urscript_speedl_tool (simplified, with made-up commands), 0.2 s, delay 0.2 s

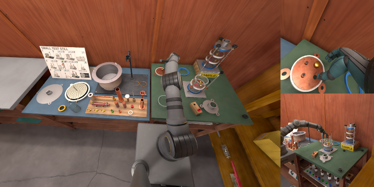R 233 608 688, -16 99 5, 31 0 95, 49, tips 12 9 105, 18 71 106, 3 71 105. Base. Camera 667, 0 84 54, 100 0 0

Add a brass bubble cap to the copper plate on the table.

speedl(in_tool([-0.139, -0.098, -0.030, 0.02, -0.23, -0.14]), a=5)
rq_move(91)
set_thumb([0.000, 0.000, 0.000])
set_index([0.000, 0.000, 0.000])
set_middle([0.000, 0.000, 0.000])
set_base([0.000, 0.000, 0.00])
